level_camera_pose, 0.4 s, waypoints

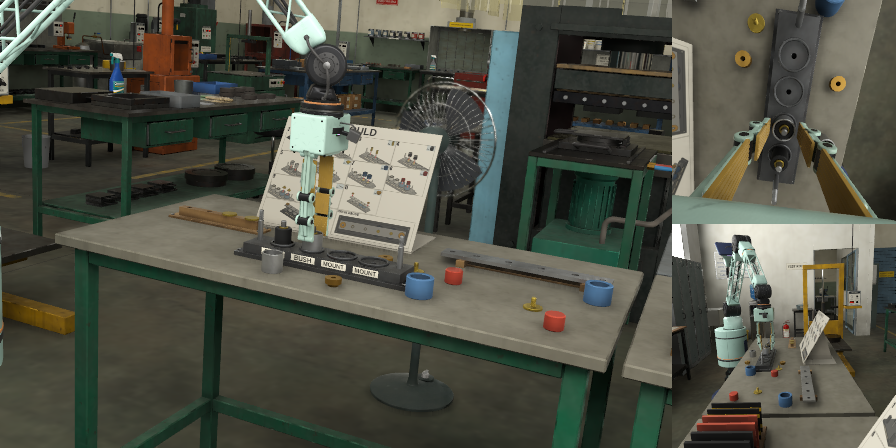R -17 398 1644, 0 100 0, -44 0 -90, 55. Base. Camera 481, 2 23 97, 100 -8 0
R496599661500600500456500410055 B500500500

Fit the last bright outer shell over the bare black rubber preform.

R492589657500600500446500416058
